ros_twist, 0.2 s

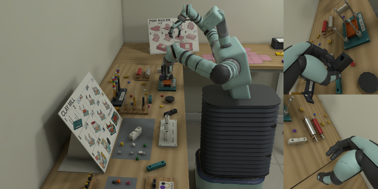R 400 -360 227, -1 0 -100, 91 42 0, 39, tips 12 13 104, 20 65 105, 6 65 105. L 448 231 149, 0 0 -100, -51 86 0, 12, tips 13 -27 104, 20 -52 105, 6 -52 105. Base. Camera 410 1788 783, 10 -90 -43, -99 -10 -2

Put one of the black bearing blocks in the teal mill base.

right_twist: {linear: {x: 0.000, y: 0.000, z: 0.000}, angular: {x: 0.00, y: 0.00, z: 0.00}}
right_gripper: {position: 0.039}
right_thumb: {thumb_x: 0.000, thumb_y: 0.000, thumb_z: 0.000}
right_index: {index_x: 0.000, index_y: 0.000, index_z: 0.000}
right_middle: {middle_x: 0.000, middle_y: 0.000, middle_z: 0.000}
left_twist: {linear: {x: -0.029, y: -0.222, z: 0.015}, angular: {x: 0.03, y: 0.00, z: -0.74}}
left_gripper: {position: 0.000}
left_thumb: {thumb_x: 0.000, thumb_y: 0.000, thumb_z: 0.000}
left_index: {index_x: 0.000, index_y: 0.000, index_z: 0.000}
left_middle: {middle_x: 0.000, middle_y: 0.000, middle_z: 0.000}
cmd_vel: {linear: {x: 0.000, y: 0.000}, angular: {z: 0.00}}
